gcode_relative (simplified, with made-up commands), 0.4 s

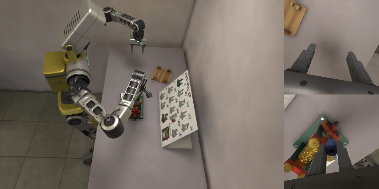R 352 -248 219, 0 -1 -100, -70 -72 0, 20. L 450 151 233, 0 0 -100, -97 24 0, 62. Base. Camera 167 -875 1166, 19 56 -80, 97 -24 6

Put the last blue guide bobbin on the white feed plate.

T1 G91 G1 X-24.5 Y89.3 Z-9.2 A0.0 B0.0 C0.0 S0.3
